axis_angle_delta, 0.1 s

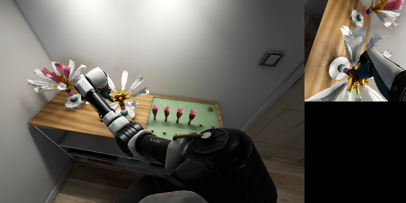R 598 -269 1011, -23 -35 -91, 95 10 -28, 0, tips 15 36 124, 16 56 126, 7 45 63, -10 42 56, -22 42 51. Base. Head -46 46. Camera 49 -61 1552, 48 -50 -72, -72 -70 0

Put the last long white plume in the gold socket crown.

position: 0.0 -0.5 -0.4; rotation: -0.73 -0.68 -0.02 0.2; thumb: 0.1 1.2 -0.4; index: 0.2 -1.3 -0.5; middle: 0.0 0.0 0.0; ring: 0.0 0.0 0.0; little: 0.0 0.0 0.0
base: 0.0 0.0 0.0
